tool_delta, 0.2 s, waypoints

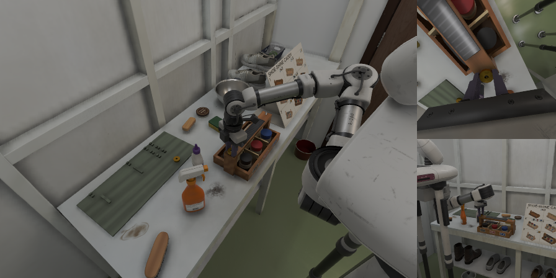R 71 659 603, 0 100 0, 53 0 -85, 27. Base. Camera 795, -2 70 71, 100 3 0

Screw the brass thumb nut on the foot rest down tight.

R501499501500501524512 B500500500
